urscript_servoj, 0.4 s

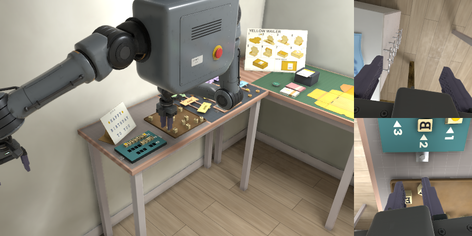R joints -11 5 1 99 -70 -84 -29, 313 -205 64, 0 1 -100, 99 16 0, 29. L joints 1 75 -21 96 -72 -17 96, 338 526 185, 0 0 -100, 0 -100 0, 94. Torso joints 746. Base. Camera -710 743 977, 60 -60 -53, -71 -71 0
servoj([-0.1945, 0.0953, 0.0095, 1.7272, -1.2255, -1.4585, -0.5017]) # right
rq_move(176) # right
servoj([0.0239, 1.3105, -0.3652, 1.6670, -1.2560, -0.2904, 1.6719]) # left
rq_move(0) # left
set_torso([0.746])
set_base([0.000, 0.000, 0.0000])

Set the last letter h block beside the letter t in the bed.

servoj([-0.2394, 0.0018, 0.4346, 1.7433, -1.2085, -1.4586, -1.0927]) # right
servoj([0.0252, 1.3082, -0.3665, 1.6649, -1.2557, -0.2930, 1.6702]) # left
set_torso([0.747])
